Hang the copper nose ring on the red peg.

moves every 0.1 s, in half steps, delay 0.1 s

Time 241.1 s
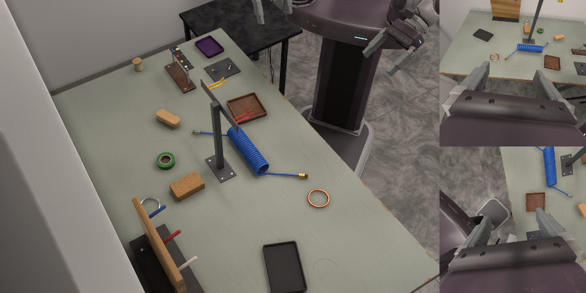C552 R533740565518591463413497451094e565651624 L600740509429556457454510588094e641653575

hold
B504501497
B513502489
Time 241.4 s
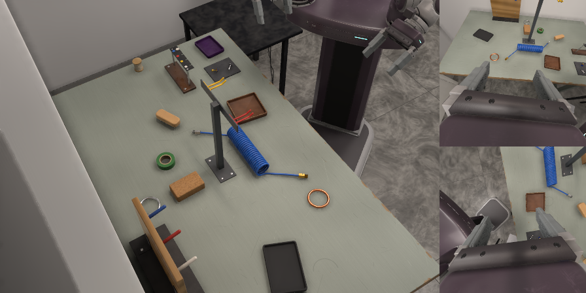C552 R533740565518591463413497451094e565651624 L600740509429555457454510588094e641653575

B525504478
B537506468
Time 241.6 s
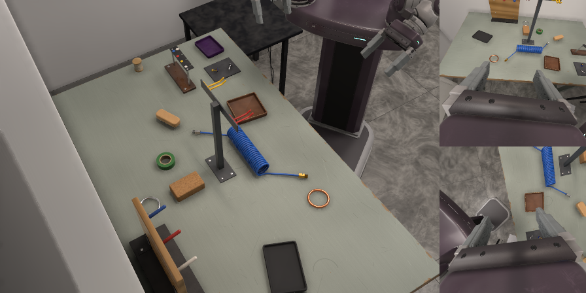C552 R531740564517591462412497453094e565651623 L597740507428555458456510589094e640653572

B548507459
B555507452
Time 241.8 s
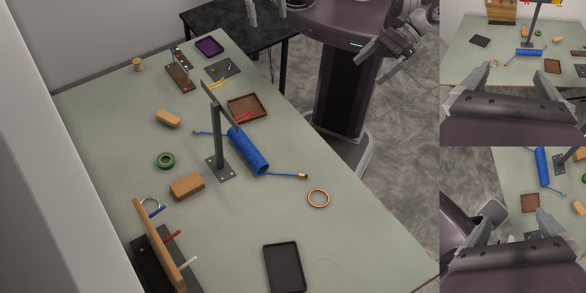C552 R526740559515591461409497458094e563651617 L589740498426555462461510591094e636653562

B560508448
B562508447
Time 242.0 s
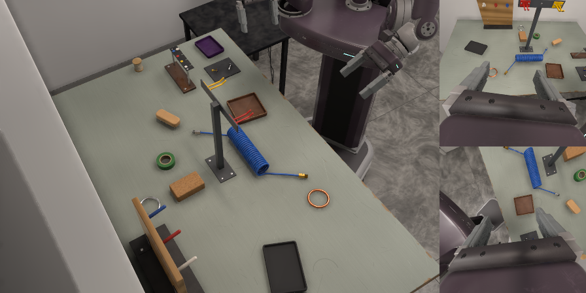C552 R518740552512591461406497465094e560651608 L576741486423555468468510594094e628653549

L499498503 B561508447
B556507451
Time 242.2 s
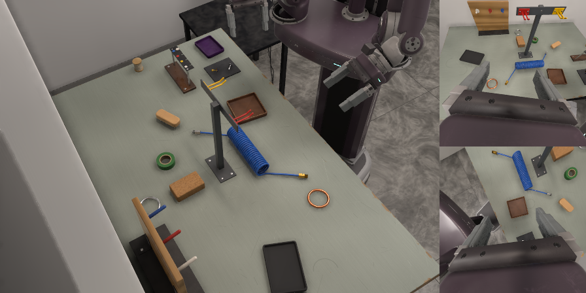C552 R509740546509591460404497473094e556651599 L562740476421555475476510597094e619653534

B549507457
B541506464
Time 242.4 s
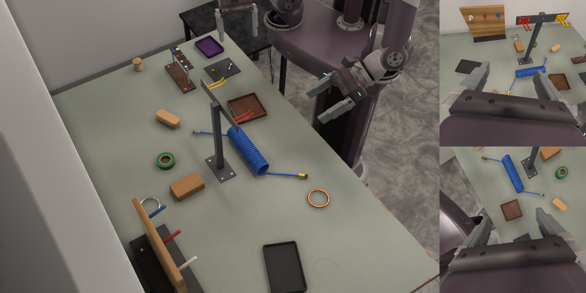C552 R501740541506591459402498480094e552651591 L548741468419556481483509598094e609653521

B530505474
B518503485
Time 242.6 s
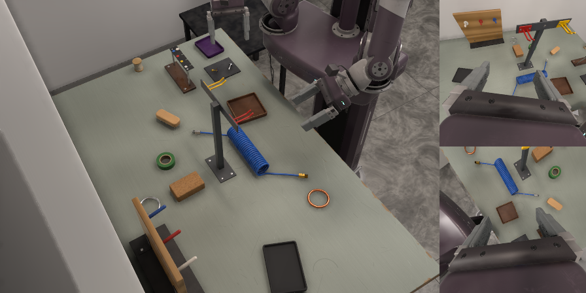C552 R495740539504591459401498485094e548651585 L539741463418556485488509599094e602653512

hold
hold
